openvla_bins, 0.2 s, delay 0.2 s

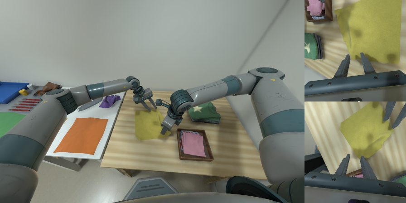R 75 162 592, -15 64 76, 55 -58 60, 40. L 1 51 763, 46 62 64, -88 42 23, 40. Base. Camera 657, 0 -68 -73

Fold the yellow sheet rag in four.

120 130 126 124 147 143 80 124 123 123 128 122 133 80 128 128 128
